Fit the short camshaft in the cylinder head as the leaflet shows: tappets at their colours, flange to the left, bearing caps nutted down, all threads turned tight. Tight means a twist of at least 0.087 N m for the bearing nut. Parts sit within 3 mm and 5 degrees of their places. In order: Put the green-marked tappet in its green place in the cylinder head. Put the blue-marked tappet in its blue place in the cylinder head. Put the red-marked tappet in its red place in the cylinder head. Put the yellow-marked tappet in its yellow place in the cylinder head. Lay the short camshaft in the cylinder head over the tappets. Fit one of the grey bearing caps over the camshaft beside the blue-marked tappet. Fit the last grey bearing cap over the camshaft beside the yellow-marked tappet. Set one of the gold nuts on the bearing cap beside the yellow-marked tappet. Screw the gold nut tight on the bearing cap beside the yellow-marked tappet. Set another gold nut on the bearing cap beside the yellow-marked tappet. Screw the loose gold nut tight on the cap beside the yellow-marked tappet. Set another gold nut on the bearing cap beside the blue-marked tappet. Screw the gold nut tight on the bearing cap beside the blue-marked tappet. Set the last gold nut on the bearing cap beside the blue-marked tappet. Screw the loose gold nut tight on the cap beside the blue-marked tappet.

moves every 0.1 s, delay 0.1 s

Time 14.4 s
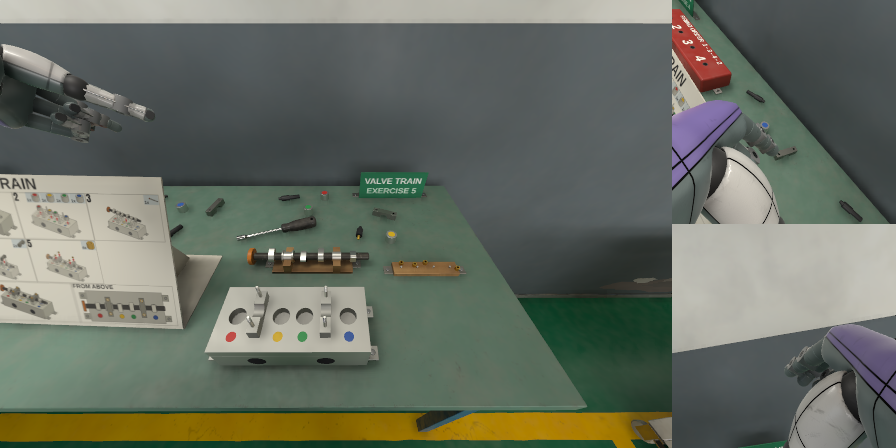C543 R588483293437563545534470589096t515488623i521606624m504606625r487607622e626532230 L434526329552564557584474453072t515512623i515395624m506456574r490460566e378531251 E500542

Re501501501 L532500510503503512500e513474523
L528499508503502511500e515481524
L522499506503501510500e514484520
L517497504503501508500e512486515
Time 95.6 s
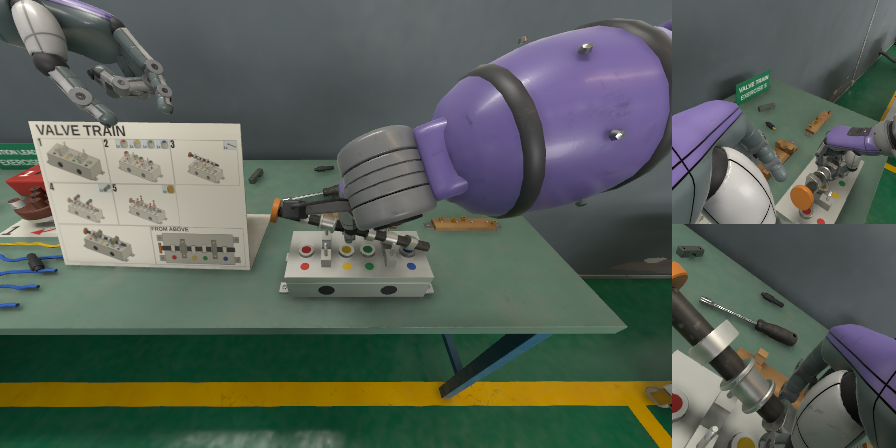C543 R507571324500599514500486599009t518529624i519562625m506545563r490543556e579504288 L445519319549577459436500423025t515481625i515425625m506457574r490460566e393538274 E500542

R500497500500500499500
R500499500500500496500
R499501499500499492500
R498502499500499490500
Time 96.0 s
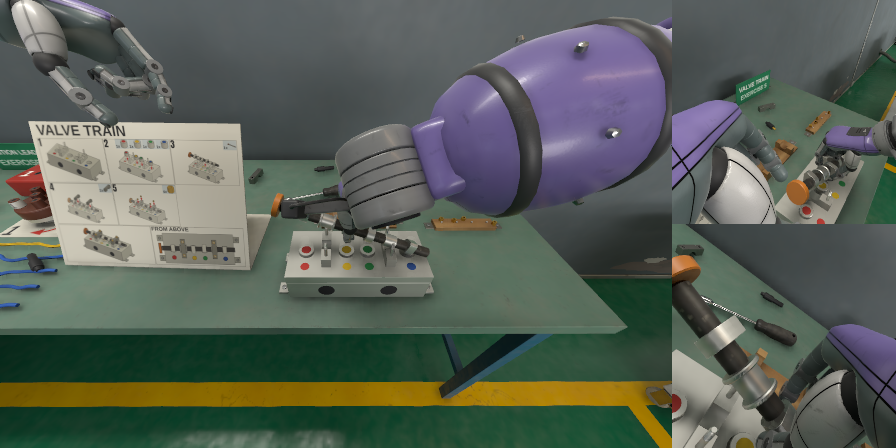C543 R507571324502599514500486599009t520529624i519562625m506545563r490543556e578504289 L445519319548577459436500423025t515481625i515425625m506457574r490460566e393538274 E500542

R498501500500499490500t500524491
R498501500500498491500
R499502500500498491500
R498502500500499490500
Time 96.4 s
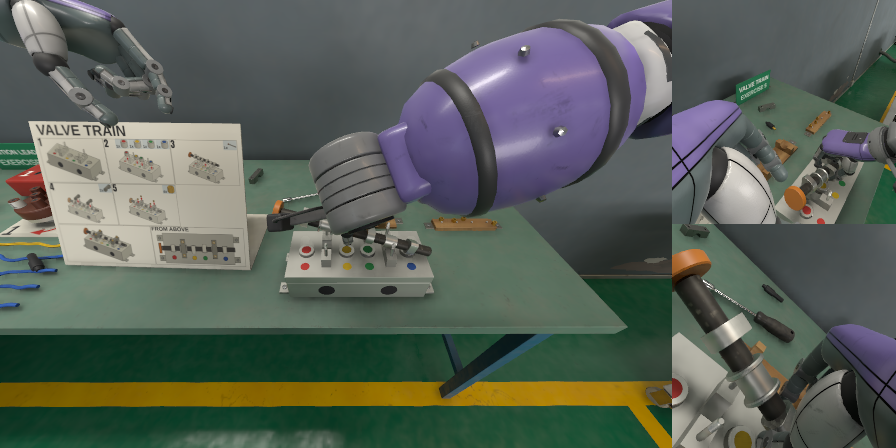C543 R507573324515598514496486599009t521529624i519562625m506545563r490543556e572502291 L445519319548577459436500423025t515481625i515425625m506457574r490460566e393538274 E500542

R498501500500499491500
R498500499500499494500
Re495497500
hold
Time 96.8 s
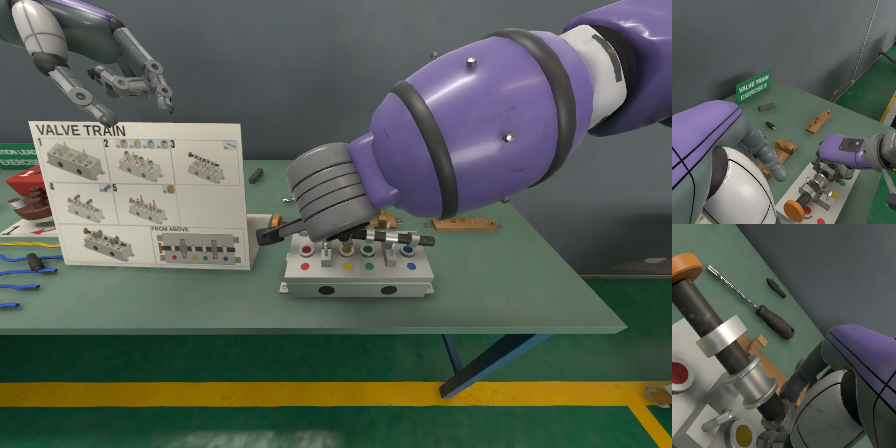C543 R507574324526595514493487599009t520529624i519562625m506545563r490543556e566502292 L445519319548577459436500423025t515481625i515425625m506457574r490460566e393538274 E500542

hold
R500499499500499500500
R500501499500499499500
R500504499500498499500
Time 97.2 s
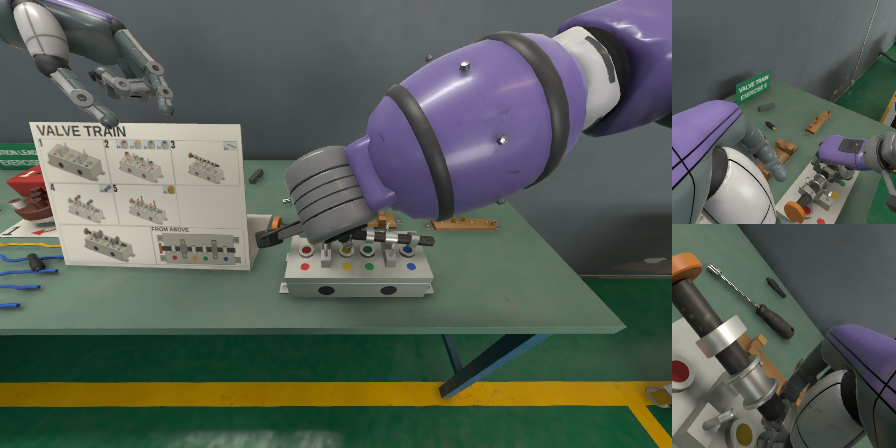C543 R507575324527595514493487599009t520529624i519562625m506545563r490543556e566501292 L445520319549577459436500423025t515481625i515425625m506457574r490460566e393538273 E500542

R500506500500497498500
R500506500500497499500
R500506500500498499500
R500505499e497502501
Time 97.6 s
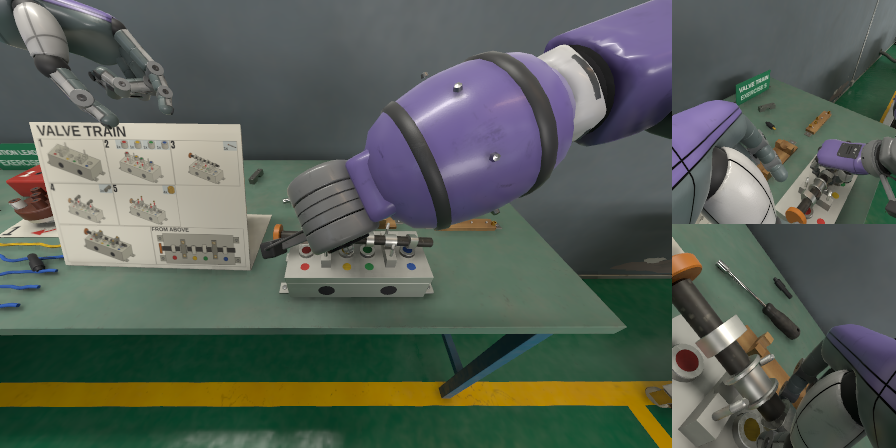C543 R507578324528595515489488599009t520529624i519562625m506545563r490543556e565503293 L445520319549577459436500423025t515481625i515425625m506457574r490460566e393538273 E500542

R500505499e497502501
R499504499e497502501
R499503500e498502501
R499501500e500502501
